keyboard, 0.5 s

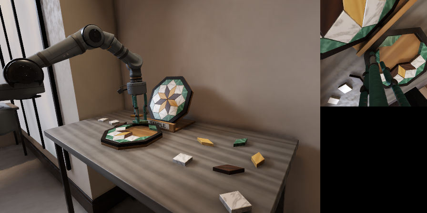R -126 258 933, 1 100 0, 72 -1 -70, 41. Base. Camera 317, -1 21 98, 100 6 0

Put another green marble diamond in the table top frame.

> a1 f7 q1 x3
